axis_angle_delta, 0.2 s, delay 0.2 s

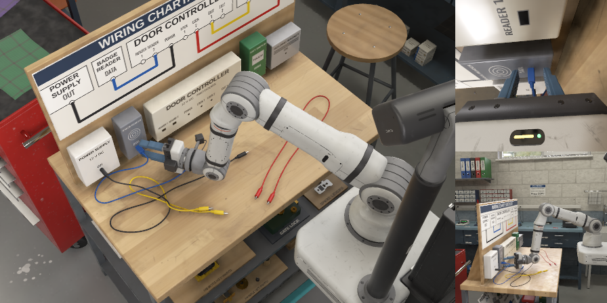R 681 314 75, 83 55 0, 0 0 -100, 44. Base. Camera -303 753 1517, 46 -35 -81, -63 -77 -3

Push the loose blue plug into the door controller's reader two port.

position: -1.7 -1.8 1.4; rotation: -0.46 0.88 0.07 9.0; gripper: 4.6
base: 0.0 0.0 0.0
